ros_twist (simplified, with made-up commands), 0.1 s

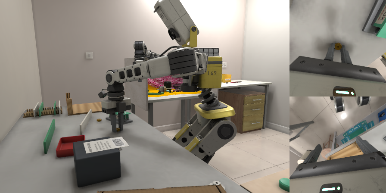R 309 -171 915, 0 0 -100, 0 100 0, 110. L 397 331 758, 0 0 -100, -78 -63 0, 21. Base. Camera 284 1124 1022, 0 -99 -17, -100 1 -2

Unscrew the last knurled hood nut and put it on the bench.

right_twist: {linear: {x: 0.000, y: 0.000, z: 0.000}, angular: {x: 0.00, y: 0.00, z: 0.00}}
right_gripper: {position: 0.110}
left_twist: {linear: {x: 0.001, y: -0.003, z: 0.003}, angular: {x: 0.00, y: 0.00, z: 0.00}}
left_gripper: {position: 0.032}
cmd_vel: {linear: {x: 0.000, y: 0.000}, angular: {z: 0.00}}
